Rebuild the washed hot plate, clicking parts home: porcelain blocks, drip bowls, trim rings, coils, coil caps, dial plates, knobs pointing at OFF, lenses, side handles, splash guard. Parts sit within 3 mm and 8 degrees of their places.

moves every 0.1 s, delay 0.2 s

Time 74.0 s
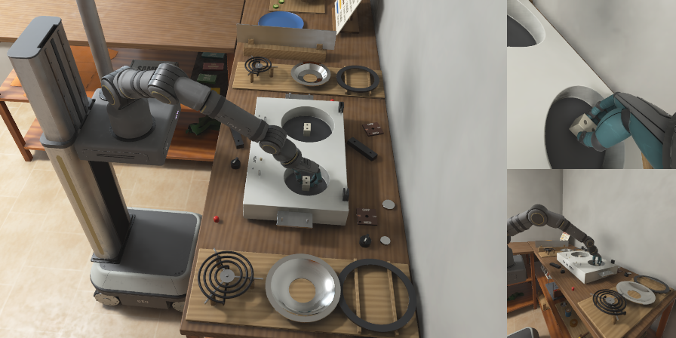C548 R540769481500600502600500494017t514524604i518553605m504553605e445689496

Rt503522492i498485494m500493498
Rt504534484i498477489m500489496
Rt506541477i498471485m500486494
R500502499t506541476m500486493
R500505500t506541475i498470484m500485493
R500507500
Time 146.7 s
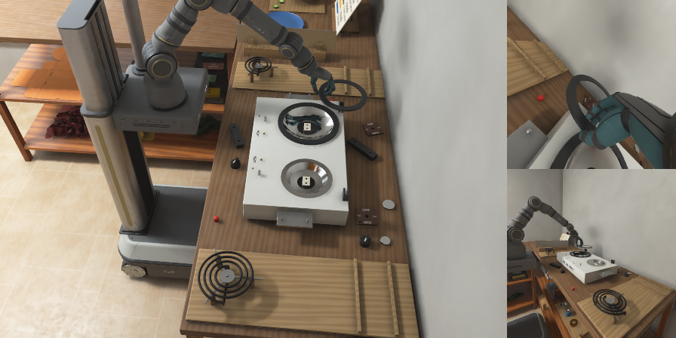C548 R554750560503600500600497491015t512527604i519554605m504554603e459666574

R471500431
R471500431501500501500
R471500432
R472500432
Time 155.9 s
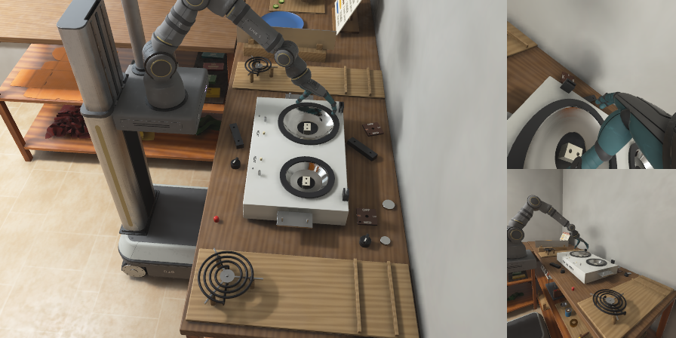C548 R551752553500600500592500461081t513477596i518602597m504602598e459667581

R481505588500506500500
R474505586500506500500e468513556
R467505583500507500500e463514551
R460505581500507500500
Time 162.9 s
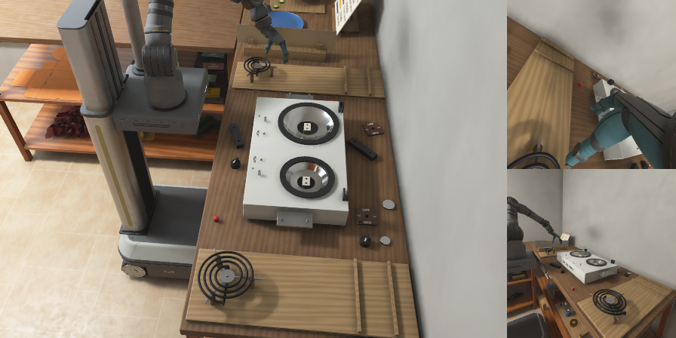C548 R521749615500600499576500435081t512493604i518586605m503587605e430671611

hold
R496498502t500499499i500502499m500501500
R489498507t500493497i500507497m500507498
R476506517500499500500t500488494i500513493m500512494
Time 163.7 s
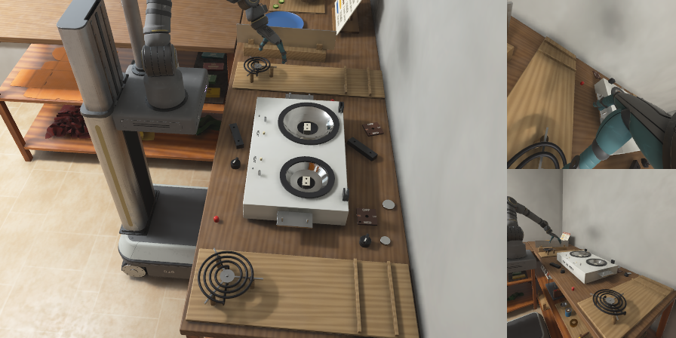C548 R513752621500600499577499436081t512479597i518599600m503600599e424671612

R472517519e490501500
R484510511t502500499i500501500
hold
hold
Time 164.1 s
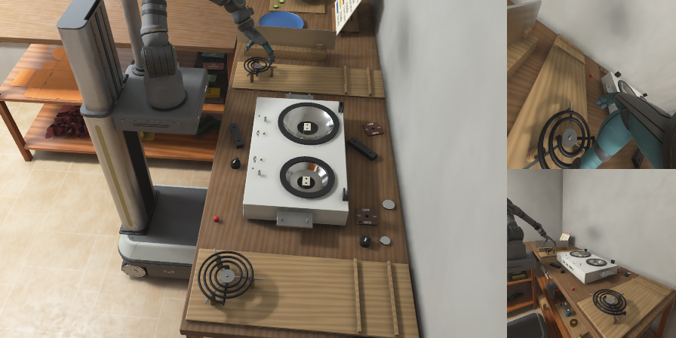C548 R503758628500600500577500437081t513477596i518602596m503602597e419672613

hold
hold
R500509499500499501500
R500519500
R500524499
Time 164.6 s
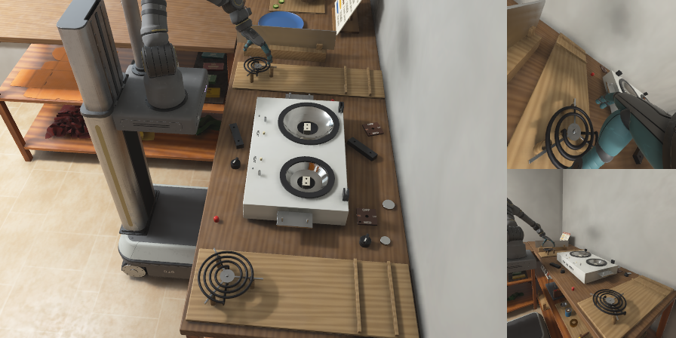C548 R502759629500600500577500437081t513478596i518602597m503602597e419672613

R500524499
R500522499
R500520499
R501514498
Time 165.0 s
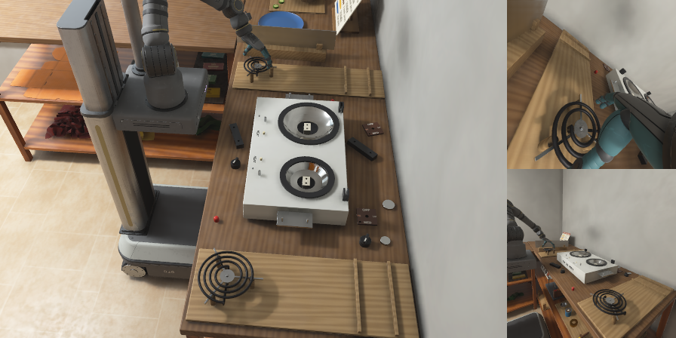C548 R502765629500600500578500437081t512478596i518602597m503602597e420675616

hold
hold
hold
R500500499
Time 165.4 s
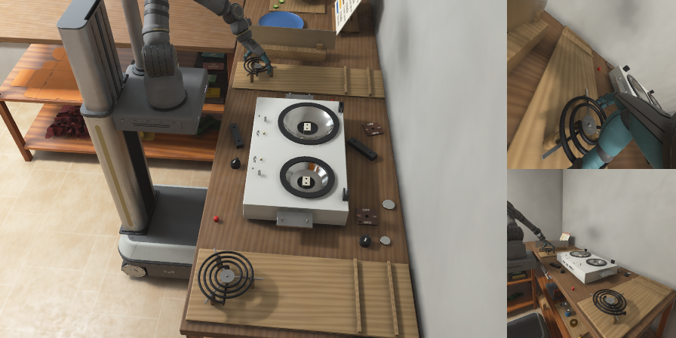C548 R502770629499600500578500437081t512478596i518602597m503602597e421677618

hold
Rt500502502i500495503m500498502
Rt500508505i500490506m500492505
Rt500512507i500487507m500488507
Ri500489506m500488506
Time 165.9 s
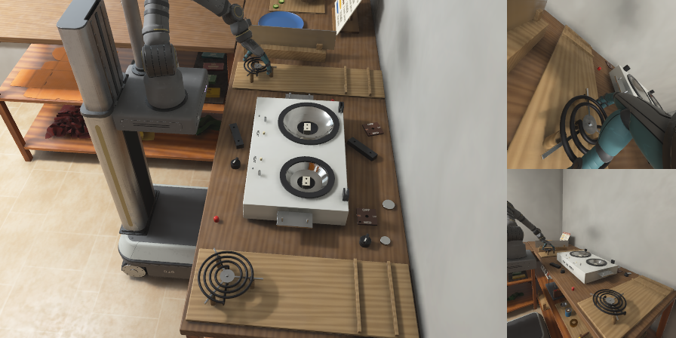C548 R502770629499600500578500437081t512479598i518598599m503600599e421677618

Rt501502501i500497501m500502499
Rt501503500i500495501m500504497
Rt501502500i499493502
Ri499493502
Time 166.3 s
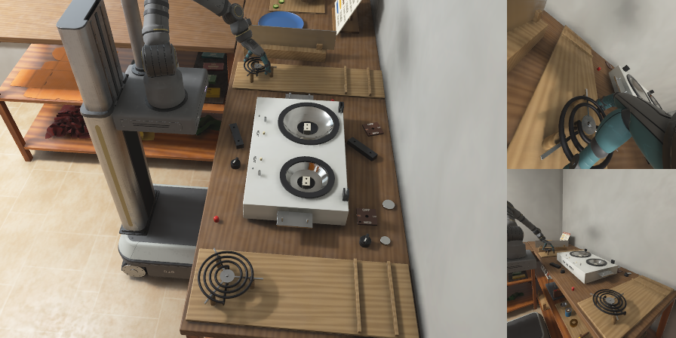C548 R502770629500600500578500437081t512481599i518598600m503593603e421677618

Ri500494502
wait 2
R500500500
R500499500
R500498500
R500496500
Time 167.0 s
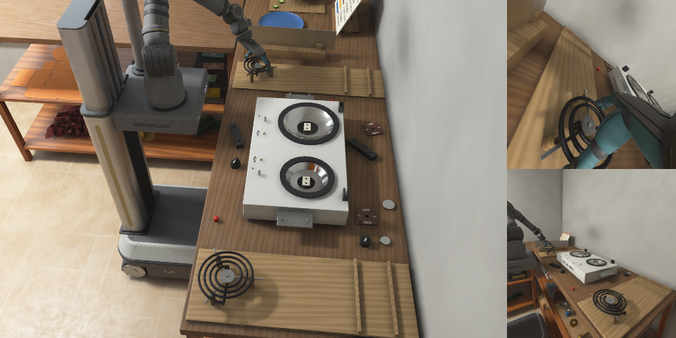C548 R502770629500600500578500437081t513481599i518596601m503596601e421677618

R500494500
R500493500
Rt499504501i500497500
Rt499506502i500495501m500496502
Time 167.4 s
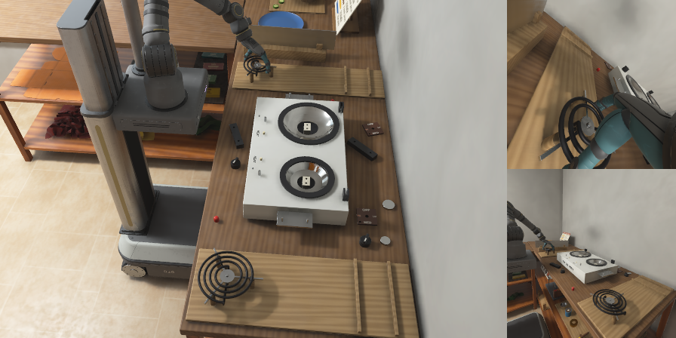C548 R502769629500600500578500437081t513481599i518594602m503596601e421677618

Rt499510504i500494502
hold
Rt500511503i500493502m500497501
Rt501513504
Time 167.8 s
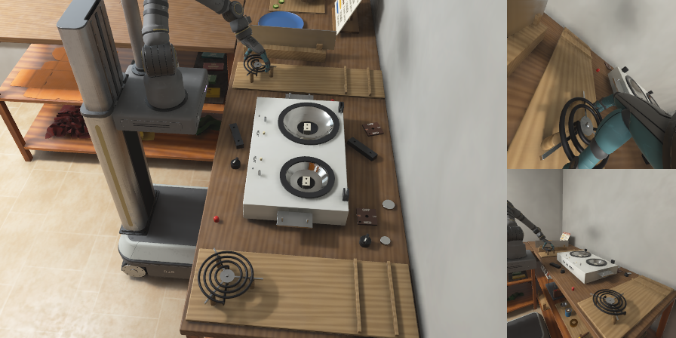C548 R502768629500600500578500437081t512483600i518592603m503593603e420676617

hold
Rt500512503i499491502m500496501
R501502499t500513504i499490503
R501503499
R501504499
hold
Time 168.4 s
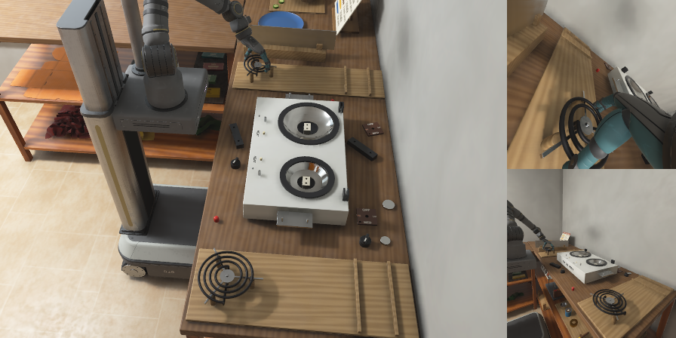C548 R502767629500600500578500437081t513485601i518593603m503593603e420676617

hold
hold
R501502499
R501500499
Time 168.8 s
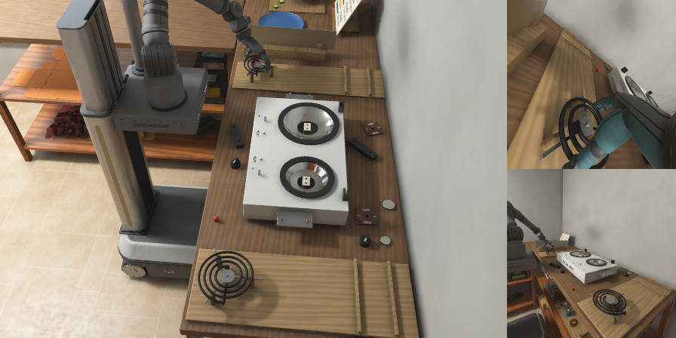C548 R502768629501600499578499437081t512484601i518593603m503592603e420677618

R501499499
R501497498
R501496498t500515503i499491502m501495501
R501495498
R500496499
R500498499t500510502m501496501
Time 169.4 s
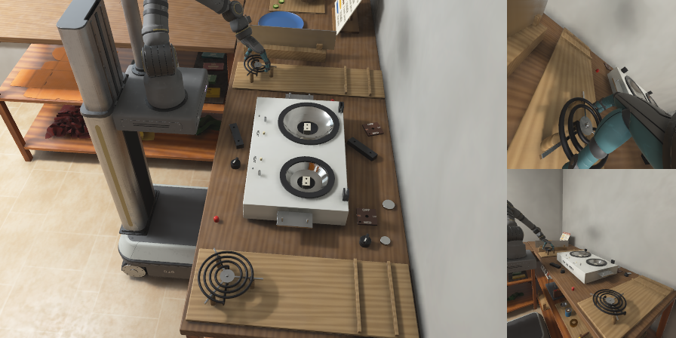C548 R502767629500600500578500437081t513486601i518592603m503592603e420676617

Rt500511503i501490503m500495502
R501501499i501492502
R501501499t500511503
Rt501512502m500495501
Rt501513502
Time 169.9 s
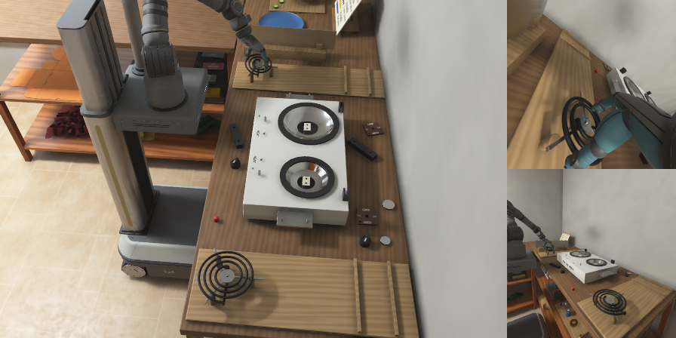C548 R502766629500600499578500437081t512492603i517584606m504589604e420675616

R501502500499500500500i500492502
R501503500496500498500t500509502i500493502m500496501
R500504501494500497500t500504501i500495501m500498501
R500504501493499497500t500501501i500497501m500500501
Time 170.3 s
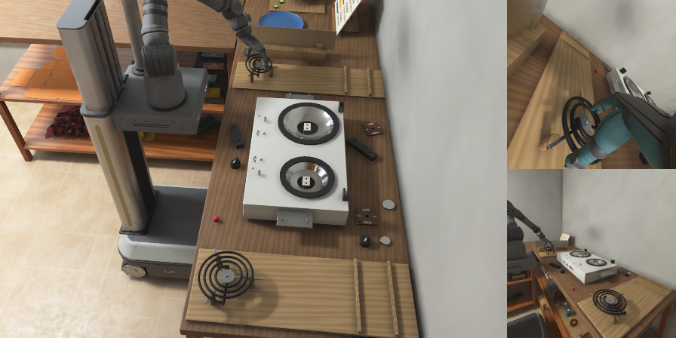C548 R502766629500600499578499437080t513494603i517585606m504588605e420676617

R499504501492499497500t501500500i500499500m500501500
R499505501492500497500t501499500m500502500
R499505501492500497500t501499500i500501500m500503500
R500504501493500497500
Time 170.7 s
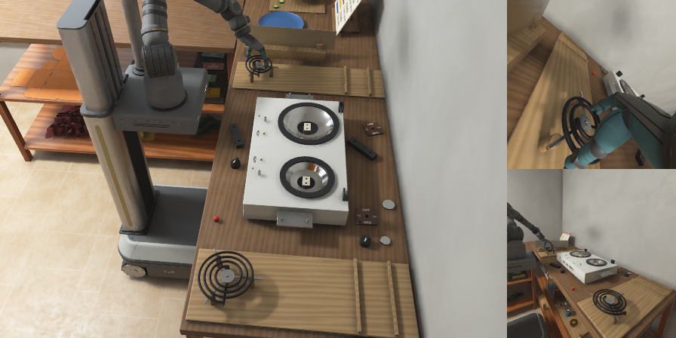C548 R501766630505599490578490438081t513491603i517585606m504587605e417680620

R500504501495500498500t500499500
R500503500497500499500m500497500
Rt500504501i500495500
Ri500495500
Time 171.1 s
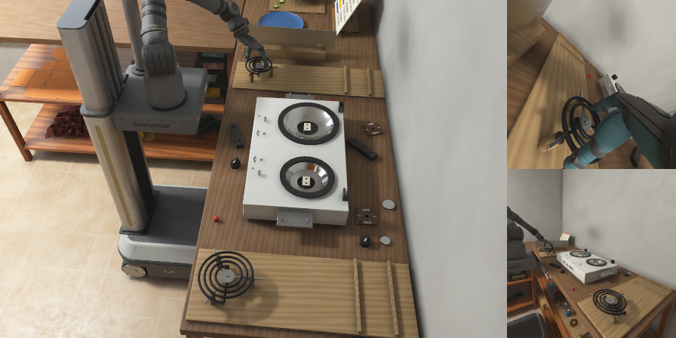C548 R501767630508598483577483439081t513489603i517586605m504588605e416684623

Rt500503501i500496500
Ri501498500
Ri501498500
Ri501499500
R501500499500500500500
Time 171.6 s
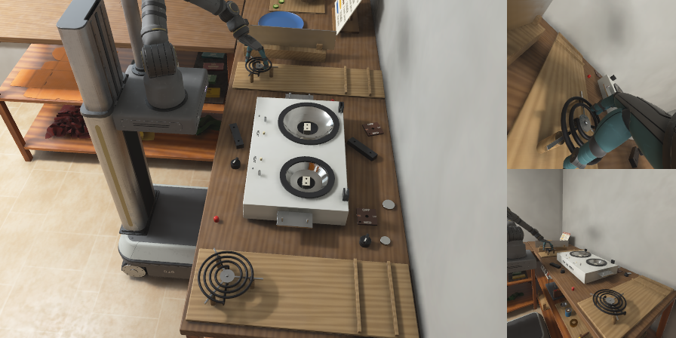C548 R501767630509598482577482439081t513489603i518584606m504586605e416684623

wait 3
Ri500499500
Rt500501500
Rt500499500i500501500m500501500
Ri500502500m500502500
Rt500498500i500503499m500503500
Rt500498499i500503499m500504500
Rt500496499i500506498m500506499
Rt500493496i500515492m500513495
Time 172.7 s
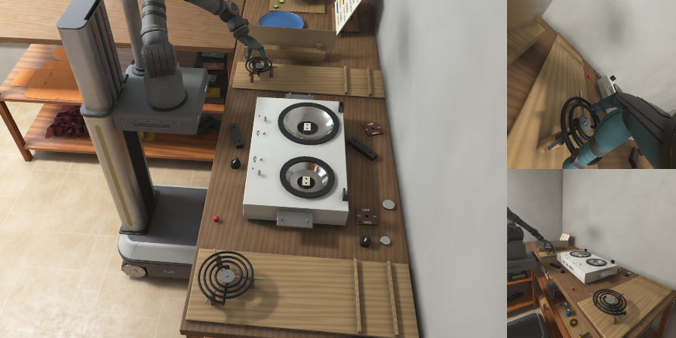C548 R501767630509598481577481439081t513488603i518585606m504586605e415684623

Rt502490494i500519489m500517491
Rt501492494i500513492m500511493
Rt499495496i500506495
Rm500500499
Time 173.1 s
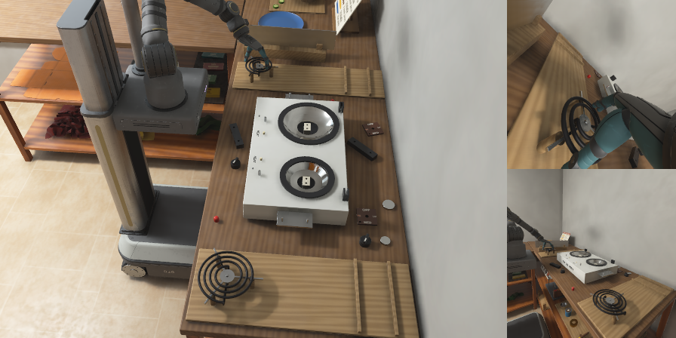C548 R501767630509598482577482439081t513481600i518595601m504598601e416684623

Rt499500500
hold
hold
hold
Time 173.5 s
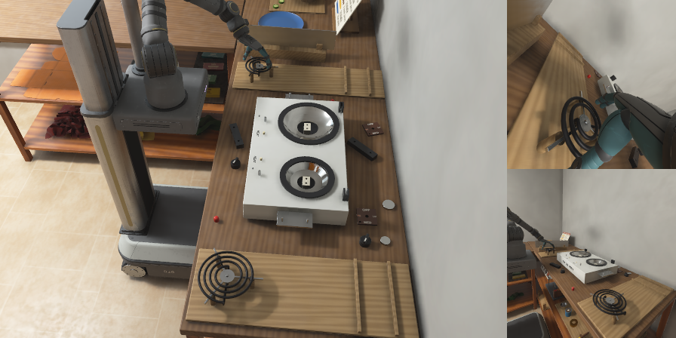C548 R501767630509598482577482439081t513477596i518601597m504602597e416684623

R501500499502500501500
R503500498507499503500
R506501497512498505500
R507502496514498506500
R506504496513499506500
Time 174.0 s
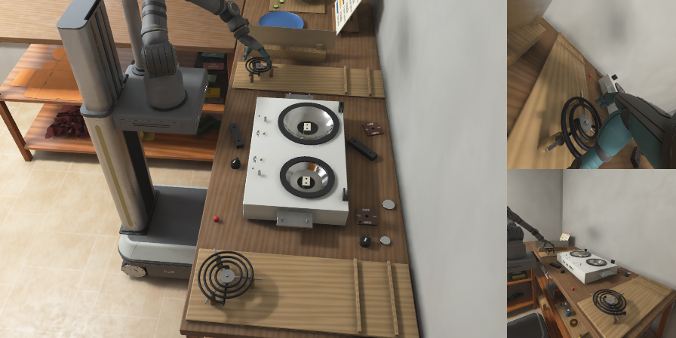C548 R502767630507599485578485439081t513477596i518601597m504602597e416683623

R505506497511499506500
R503507498508500506500
R502508498506500506500
R502507498504500506500
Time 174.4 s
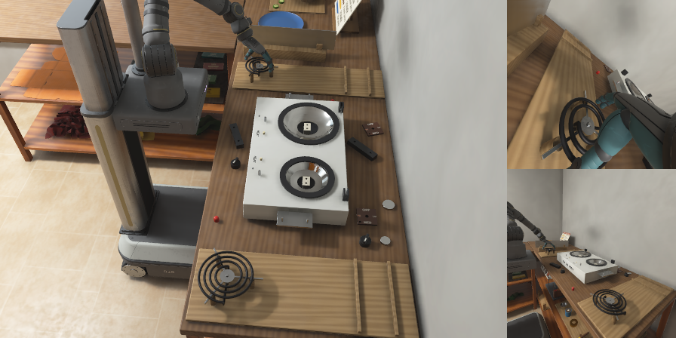C548 R503769629501600498579498439081t513477596i518601597m504602597e421678619

R501505499503500504500
hold
hold
hold
